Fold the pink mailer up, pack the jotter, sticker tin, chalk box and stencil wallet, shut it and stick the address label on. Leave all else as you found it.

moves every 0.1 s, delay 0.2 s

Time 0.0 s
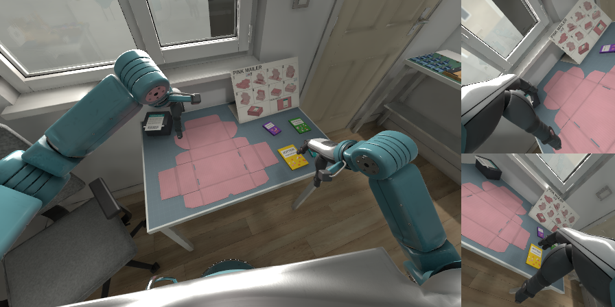C553 R562607320500600500485500599096t515488623i521606624m504606625e604598248 L464587348500600500515500401096t515512623i521394624m504394625e412565284

hold
B503497503
B511488511
B521477521
B531468529
B537462535
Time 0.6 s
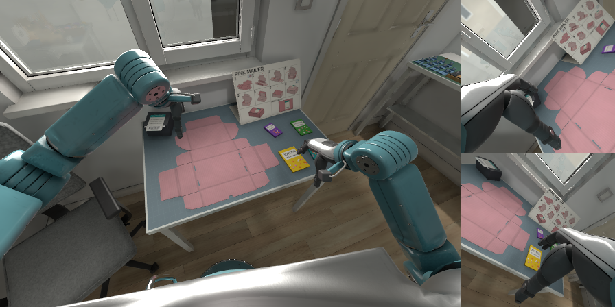C553 R563607320500600500485500599096t515488623i521606624m504606625e604598249 L464586349500600500515500401096t515512623i521394624m504394625e412565285

B540459538
B539460538
B535465534
B527473526
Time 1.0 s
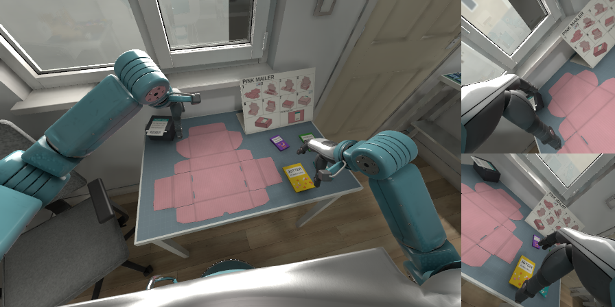C553 R562607320500600500485500599096t515488623i521606624m504606625e603598248 L464587348500600500515500401096t515512623i521394624m504394625e412565284

B517482517
hold
hold
hold
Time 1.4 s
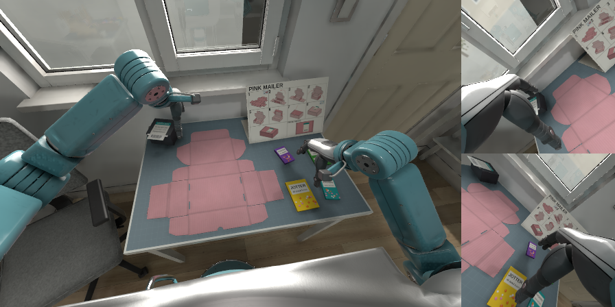C553 R562607320500600499485501599096t515488623i521606624m504606625e603598248 L464587348500600500515500401096t515512623i521394624m504394625e411565284

hold
hold
hold
hold
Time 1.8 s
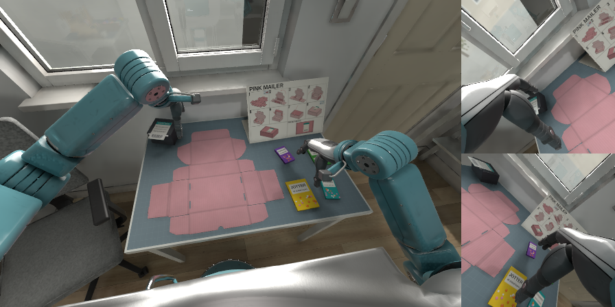C553 R562607320500600500485500599096t515488623i521606624m504606625e604598248 L464587348500600500515500401096t515512623i521394624m504394625e412565284

hold
Ri499500500m500493500
Ri497500500m500467494
Ri495500500m501444473
Ri495500500m502447456
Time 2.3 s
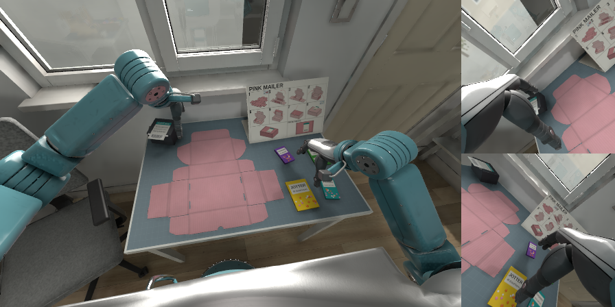C553 R562607320500600500485500599096t515488623i521606624m504603625e604598248 L464587348500600500515500401096t515512623i521394624m504394625e412565284

Rm502469459
hold
Rm500497491
Rm500500494
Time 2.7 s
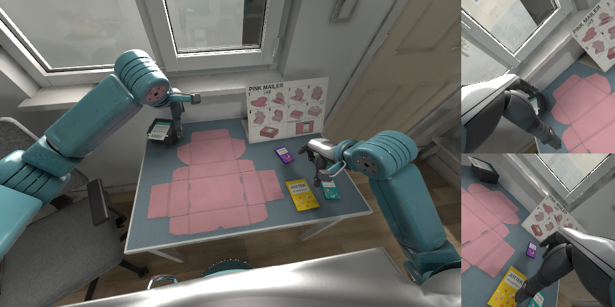C553 R562607320500600500485500599072t515488623i516605624m506544582e604598248 L464587348500600500515500401096t515512623i521394624m504394625e412565284

Rm500500496
hold
Ri500498501 Lm500501500
R494505507500495500500t500506502i500489502 L501505497500505500500t500494501i500506501m500506500
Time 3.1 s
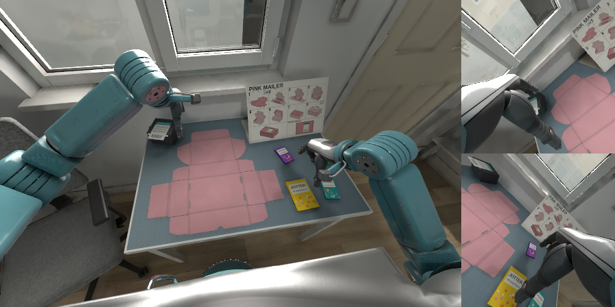C553 R562607320500600500485500599072t515488623i515605624m506544575e604598248 L464587348500600500515500401096t515512623i521394624m504394625e412565284

R484514519501487501500t500511501i500483499 L503513493500513500500i500507501m500501500
R477519527502482501500t500511501 L505519491500518500500t500487503i500509502m500506500
R475521529502481501500t500511500i500490491 L505521491499519500500t500497500i500502500m500503500
R474521528502480501500t500509496i500490484 L505521490499520500500t500497500i500503500m500505500
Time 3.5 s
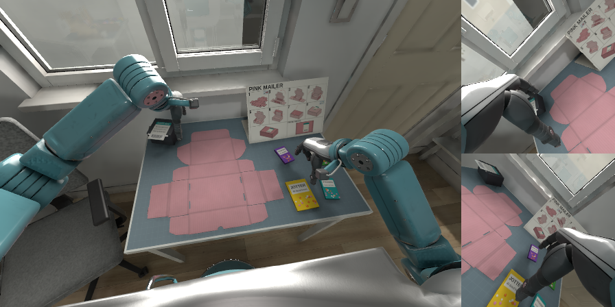C553 R558611325499600500474499596057t515495625i515591625m506544575e603598252 L465590347500600500503500400093t515507624i521401625m504397625e409568281

R474521528502480502500t500511490i501489485 L505521490499520500500t500501500i500499500m500501500
R475520529502480502500t500513483i500497492 L505520490500519500500t500485501i500510501m500506500
R475520529502480502500i500497497 L505520490500519500500t500499500i500501500m500503500
R475521529502480501500t500504498i500498499m500500499 L505521490499519501500t500494500i500504500
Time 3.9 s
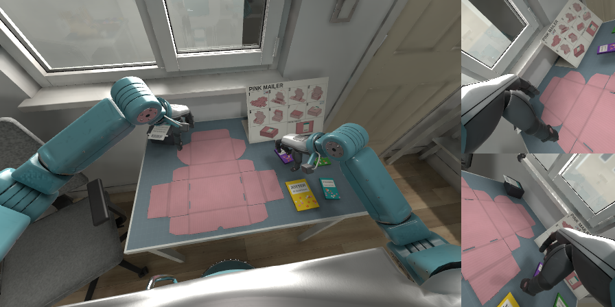C553 R547620337498600502447497585037t516509619i516578609m506544575e599597262 L467599342499600499474499403086t515503625i521403626m504401625e404571276

R474521529502480502500t500507502i502489496m500500497 L505521490499520500500t500486499i500509500m500506500
R475521528502480502500t500501499i500499500m501500500 L505521491499520500500t500505499i500497499m500499500
R476521527503480502500t500507496i501495499m500500499 L505520491500519500500m500499500
R480527524502483501500t500496496i499505502m500500502 L505520490500519500500
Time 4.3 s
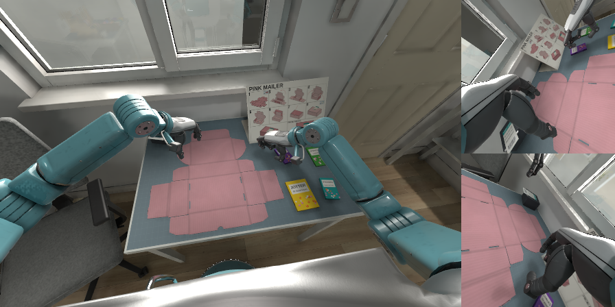C553 R537629350495600503425494566025t516517612i517572606m506544573e592596275 L469608338498600499447498415066t515490625i521412626m504407625e402573273

R484535519502487501500t500497501i500501500m500500501 L505521490499519500500
R489544512501492500500t500498498i499504501m500500501 L505521490499519500500
R495552506 L505520490500520500500
R499542501 L505520490500520501500
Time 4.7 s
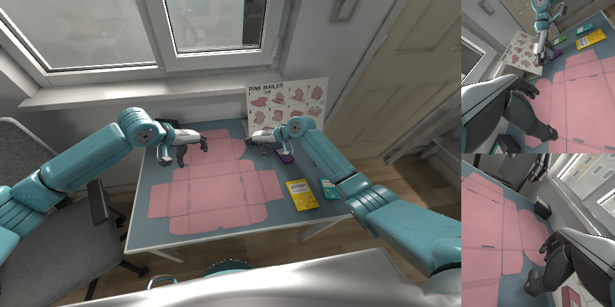C553 R528641359492600504412491547027t516517609i516574607m506543574e582594284 L471617334498600498426497433082t515502624i521404625m504404625e401575271

R501520499 L505520490499519501500
R501504500 L505520490499519500500
L504521491500520500500
L504527493500516500500
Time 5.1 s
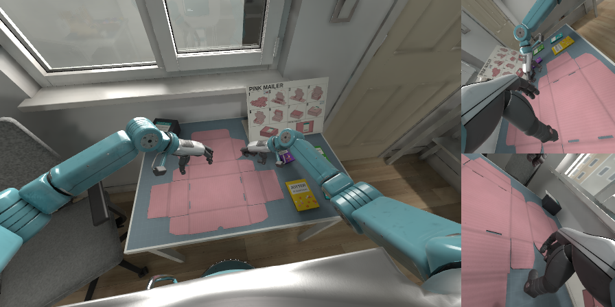C553 R528655360492600504412491546027t516518606i516576608m506543574e578595284 L473625330496600499410496457083t515502624i521404625m504404625e403577271

L503538494500510501500
L502546496500505501500e512513498
L501548499500502500500
L500544500
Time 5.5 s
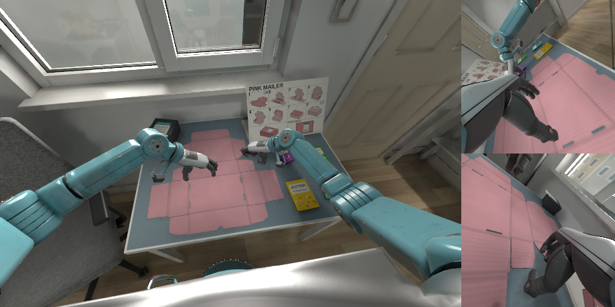C553 R528655360493600504412492546027t516518606i516576608m506543574e578595284 L475639327496600499403496476083t515502624i521404625m504404625e407581271

L499538499
L498528498
L496520495
L495515494
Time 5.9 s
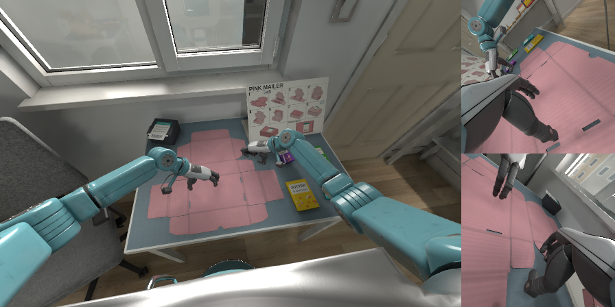C553 R528655360493600504412492546027t516518606i516576608m506543574e578595284 L475656326496600499403496477083t515502624i521404625m504404625e413586269

hold
Lm500499502
Li501502501
hold
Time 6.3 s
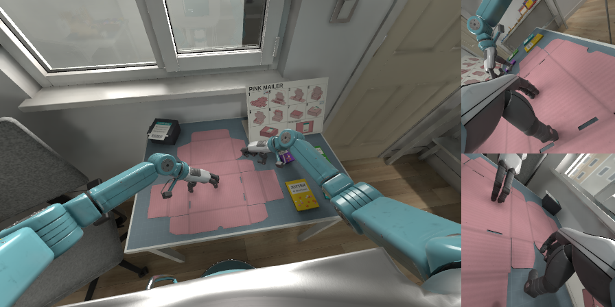C553 R528655360493600504412492546027t516518606i516576608m506543574e578595284 L475657327499600501403500476084t515502624i521403625m504404624e412587268

Lm500499503
Li501502501
R500500502 Li501503501
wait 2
R499503501 Li501502500m500498503
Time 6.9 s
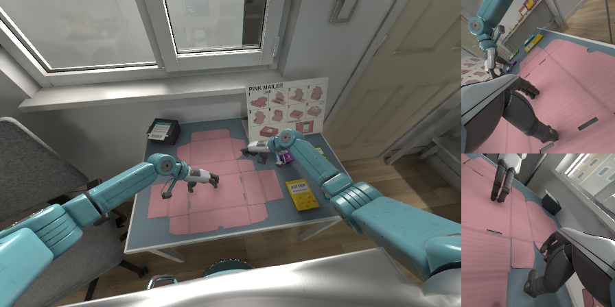C553 R528655360493600504412492546027t516518606i516576608m506543574e577595285 L475657327500600502403500476083t515502624i521404626m504405625e412587268

R498511499
R498518498 L497512496
R498518498
R497512500 Lm500497502
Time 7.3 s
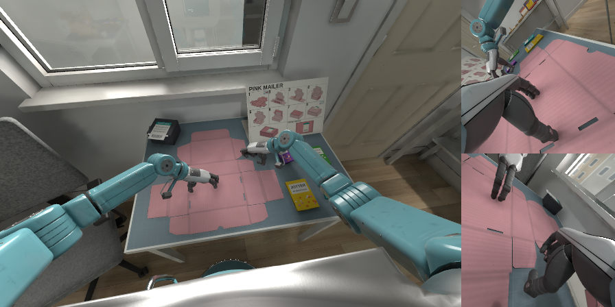C553 R527659359493600504412492546027t516518606i516576608m506543574e576595285 L475657327500600502403501476083t515502624i522405626m504405625e412587268

R495506501 Li499499499
R494502500500500501500
R494501499502500503500
R495500499503500506500 Li500499500
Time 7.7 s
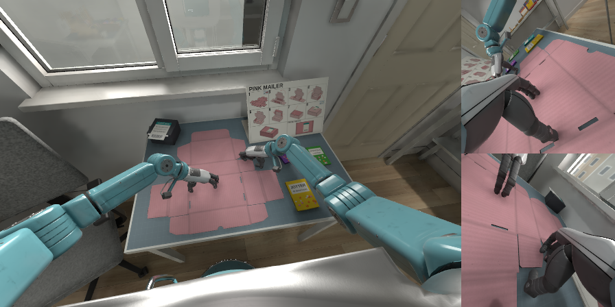C553 R525662359492600504412491546027t516518606i516576608m506543574e574596285 L475657327500600502403501476083t515502624i521405625m504405625e412587268

R496499499505500510500t501500500
R497498499507500515500 Lm501496502
R498497499508500517500
R498496499509500518500t503501500
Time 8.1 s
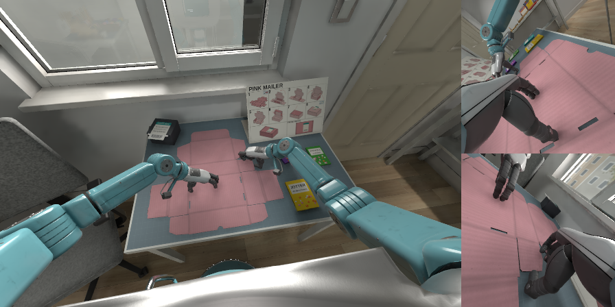C553 R524660359479597511414476545028t514517607i516576608m506543574e575598281 L474657327500600502403501476083t515502624i521404625m504405625e411587268

R497496498509500518500
R497496498509500517500t503502499
R496496498508500516500
R495496498507500515500 Lm500495502
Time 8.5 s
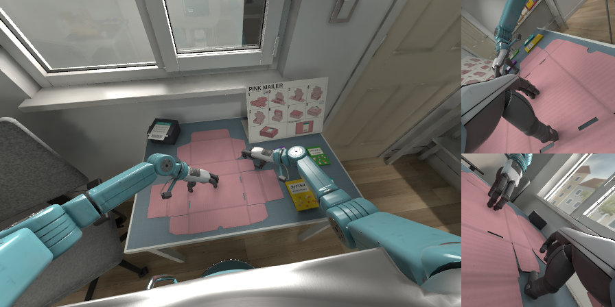C553 R524657359457587523422451540029t515516607i516576608m506543574e574601277 L474657327500600502403500476083t515502624i521404625m504405625e411587268

R493496499504500510500t504502499
R491494499t504502499
R490491499
R489489498t505502499
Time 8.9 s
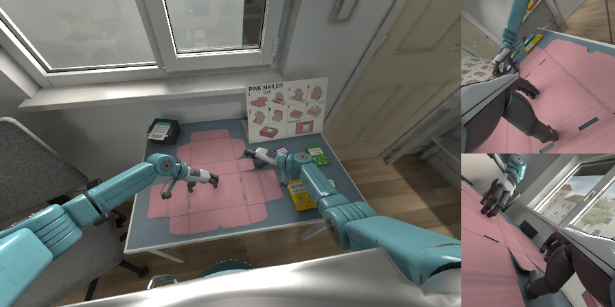C553 R524654359447579529429439537027t515517606i516576608m506543574e573601276 L474657327500600502403500476083t515502624i521404625m504405625e411587268

R486487498
R483486497 Lm500494502
R480488497t505499500
R478490496t504498501
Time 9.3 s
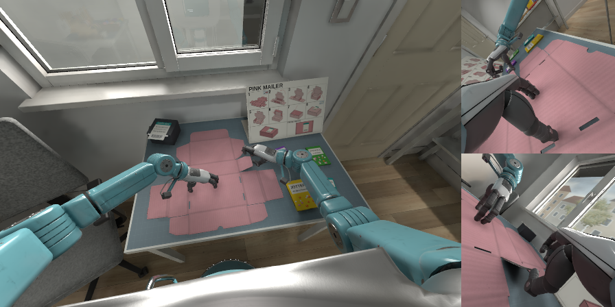C553 R521648359446579529430439536024t516520605i516576608m506543574e574603273 L474657327500600502403500476083t515502624i521404625m504405625e411587268

R475492496t504497501
R473496496t503496502e494502497 Lm500494502
R472503498498500499500e495499503
R472507501497500496500t501495502e493497507
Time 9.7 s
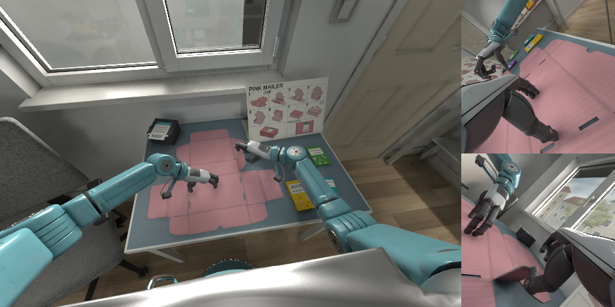C553 R512643357446579529430439536024t519520606i516576608m506543574e573604271 L474657327500600502403500476083t515502624i521404625m504404625e412587268

R474509501495500491500t499497501
R476513500494500488500t499498500
R479516499493500487500t498499500 Lm500494502
R480518499493500487500t498501499
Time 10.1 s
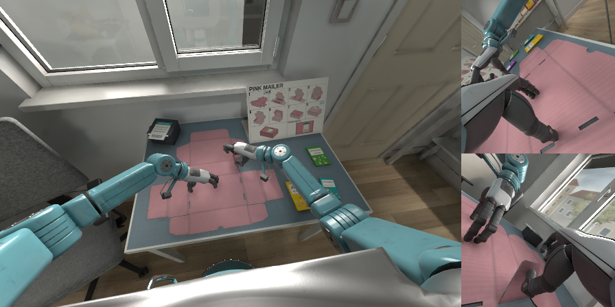C553 R501647357456587523423450540029t519515607i516576608m506543574e570602275 L474657327500600502403501476083t515502624i521404625m504404625e412587268

R482521500495500489500
R486521500496500491500t498501499
R492514500497500494500
Rt499501500 Lm500493502
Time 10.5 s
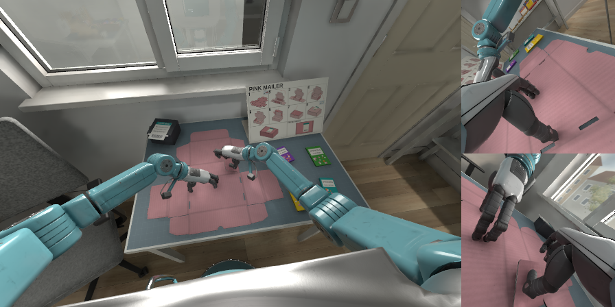C553 R494655356471594516416467543028t517516607i516576608m506543574e563599281 L474657327500600502403501476083t515502624i521404625m504404625e412587268

hold
hold
hold
R506485502499500499500
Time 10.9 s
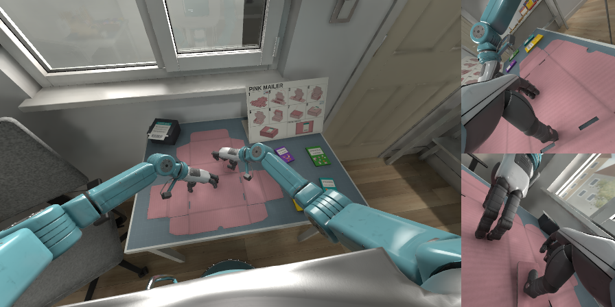C553 R494656356473595515416469544027t516517607i516576608m506543574e562599281 L474657327500600502403501476083t515502624i521404625m504404625e412587268

R513469503498499498500
R521464505498499496500t500500499
R526468504498500495500
R532477500496502494500t501500500
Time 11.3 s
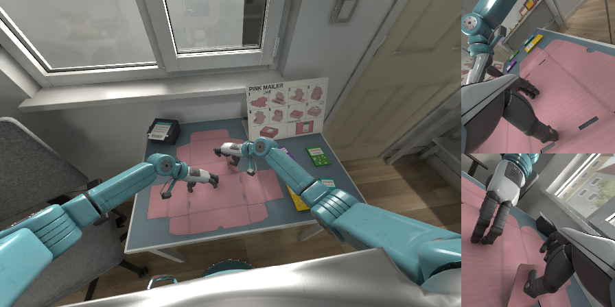C553 R499646356476596513414473543027t516517607i516576608m506543574e569598282 L474657327500600502403501476083t515502624i521404625m504404625e412587268

R534488491495504492500
R522500474496508494500 Lm500493502
R506509458497511496500
R497514450498513498500
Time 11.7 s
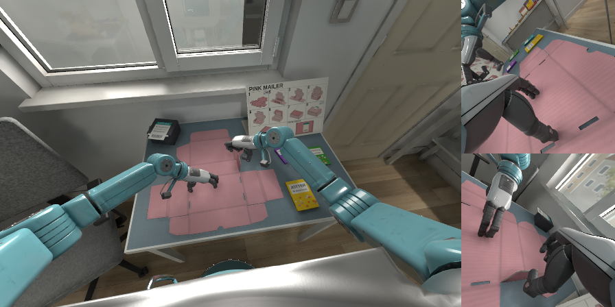C553 R511640351486599509415483550027t517518607i516576608m506543574e579599278 L474657327500600502403501476083t515502624i521404625m504404625e411587268

R496514450499513498500t499500500 Lm500492502
R496514450499513498500
R495513450499513498500
R495513450499513498500
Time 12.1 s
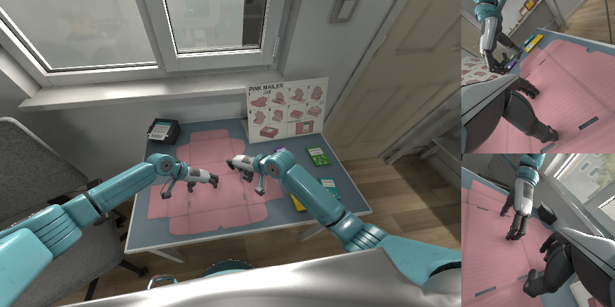C553 R510645330491599509426487566027t516518607i516576608m506543574e581607257 L474657327500600502403501476083t515502624i521404625m504404625e411587268

R496513450499513498500
R497514450499513498500e490501445
R497515451499513498500e495496453
R496518456499512498500e500494464
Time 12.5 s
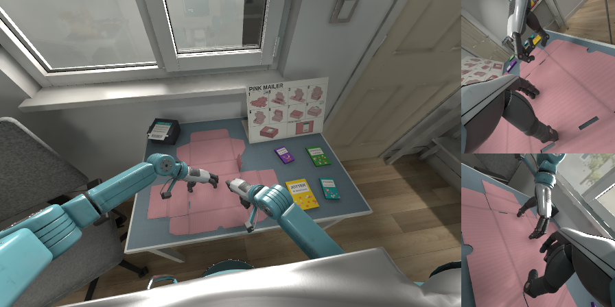C553 R509651308495599510440489579027t516518607i516576608m506543574e577609233 L474657327500600502403501476083t515502624i521404625m504404626e412587268

R496521465499510498500e501495476
R498523482499506499500e500498489 Lm499492501
R499521497
R500513503
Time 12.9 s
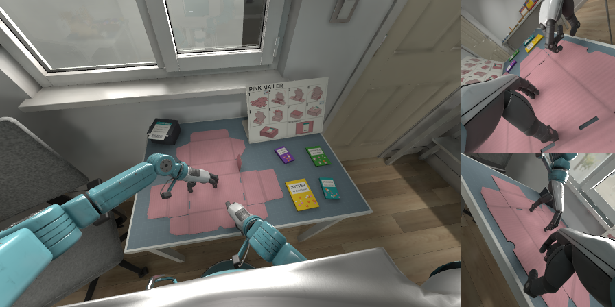C553 R507659293498600509451491587027t516518607i516576608m506543574e577607222 L474657327500600502403501476084t515502624i521404625m504404626e411587268

R500505503
hold
hold
R500501504 L498513496
R500501507t501500500 L497513495
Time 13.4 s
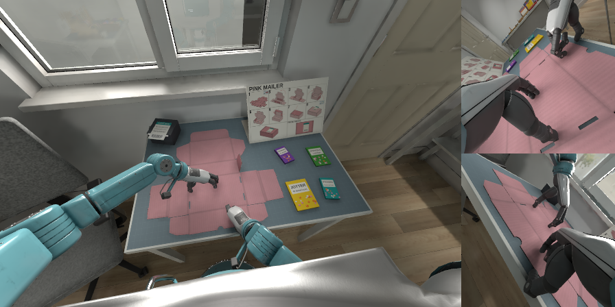C553 R507662293498600509452492587027t516518607i516576608m506543574e576607223 L474657327500600502403501476084t515502624i521404625m504404625e411587268

R500500509503500500500e501501506 Lm500493501
R500500508506500501500e504499503
R500499506512500502500e506497495 L498512496
R500498505517500503500t499502499e503496485 Lm501496502
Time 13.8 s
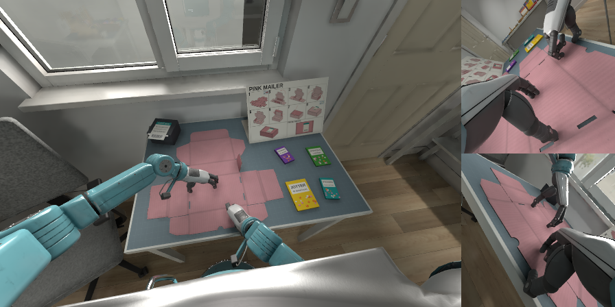C553 R507662296498599511452489587028t517516607i516576608m506543574e577608224 L474657326500600502403501476085t515502624i521404625m504402625e411587268

R499497504519500503500t498503499e500495480
R499497504520500503500e497494480 L499512496m501497502
R499496503520500503500t497504499e494494480 Lm502498502
R499495502520500503500e494495483
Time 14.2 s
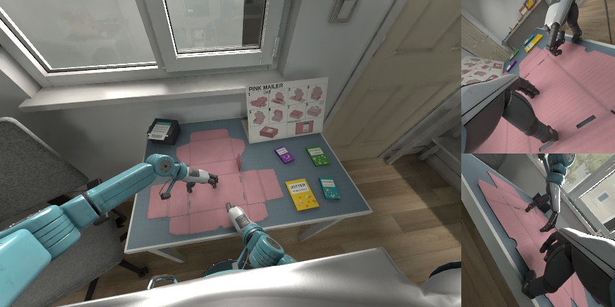C553 R507660297495594533453469582029t518515607i516576608m506543574e578605217 L474657327500600502403500476085t515502624i521404625m503401625e411587268

R499496503519499503500t498505498e500498494 Lm503500502
R499496504517499503500e509502509
R500495505515499503500e513504517 Lm504501502
R499492507513499503500t499504498e511504517 Lm504502502
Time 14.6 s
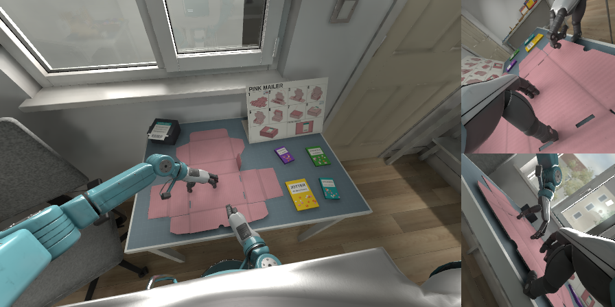C553 R507657296492582556454447571029t516516607i516576608m506543574e578604213 L474657327500600502403501475085t515502624i521404625m502401625e411587268

R498488509510500503500e506502511
R498487508t500501500 Lm504503502
R499486508502500501500t501498501
R499485510 Lm504504502
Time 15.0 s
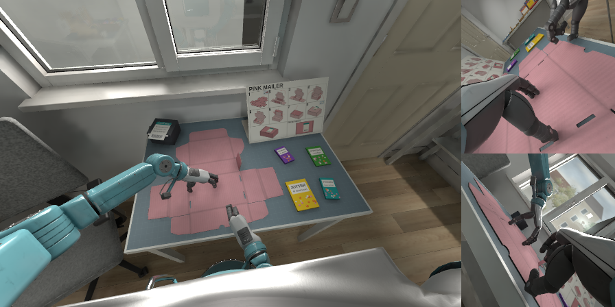C553 R506652298489573568456436562024t515520605i516576608m506543574e580604216 L474657327500600502403501475085t515502624i521404625m503401625e411587267

R498485514t501498501
R497486517 Lm504505501
R497488520 Lm504506501
R497491523499500500500e493505511
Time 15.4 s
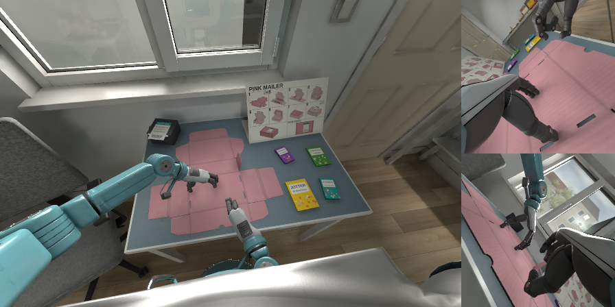C553 R506646303489572568456435562027t516518606i516576608m506543574e578605216 L474657327500600502403501475085t515502624i521404625m504401625e411587267

R496497526493500499500e492507517 Lm504506502
R494503527487500498500e494509527 Lm504507502
R493509525485500497500
R494515524484499497500 Lm504508502
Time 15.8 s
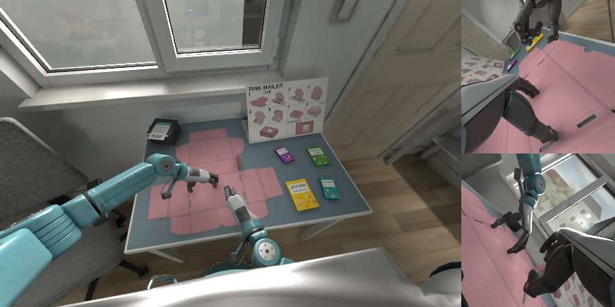C553 R504643313490577564456439566027t516518607i516576608m506543574e575608223 L474657327500600502403500475085t515503624i521404625m504402625e411587267

R496518523484499497500 Lt500499500
R496519521486500498500
R498513514491500499500 Lm504509502
R499505505
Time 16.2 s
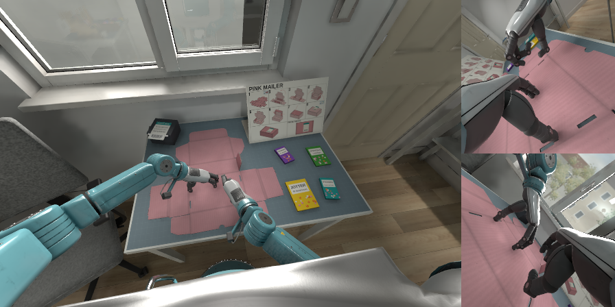C553 R502650323493589545453457577027t516518607i516576608m506543574e574610240 L474657327500600502403500475085t515503624i521404625m504402625e411587267

hold
Lm503509502
Lm503508503
Lm502508503
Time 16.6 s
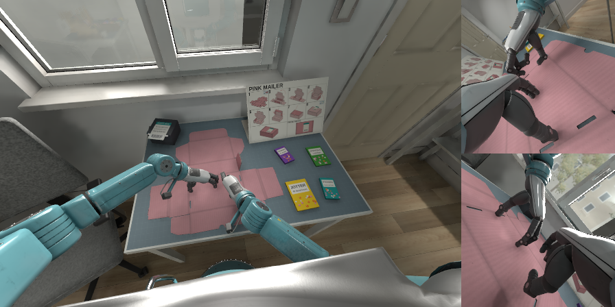C553 R502652325494591540453461579027t516518607i516576608m506543574e574610242 L474657327500600502403501475083t515502624i521404625m505404625e411587267

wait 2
R500501500
hold
Lm501507502
hold
R501498492498500500500
R505493474494499499500 Lm501506501
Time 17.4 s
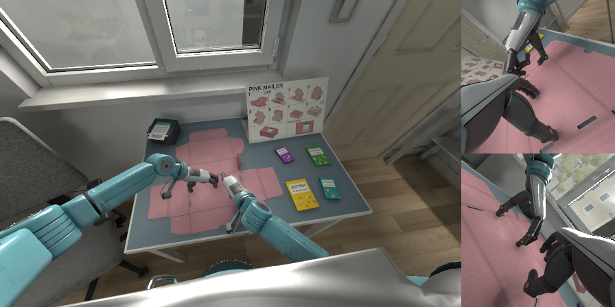C553 R502652324494591541453461579027t516518607i516576608m506543574e574610242 L474657327500600502403501476083t515502624i521404625m505405626e411587268

R509490460491499498500
R510490455491499498500
R509496457489499498500e518494483
R508506462487499498500
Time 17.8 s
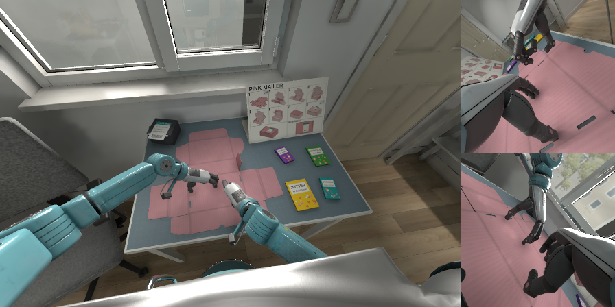C553 R505649310495595531451471582027t516518607i516576608m506543574e580608234 L474657326500600502403501476083t515502624i521404625m504404625e411587268

R507517471486499497500
R505525480487499497500
R503527489491500498500 Lm502506502
R501524498
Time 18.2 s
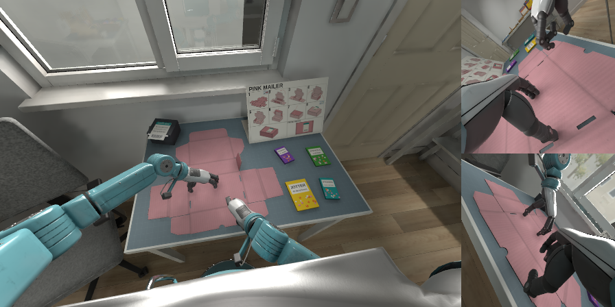C553 R508655296498599513449488585027t516518607i516576608m506543574e584607232 L474657326500600502403501476083t515502624i521404625m504404625e411587268

R499518502498500500500
hold
hold
hold
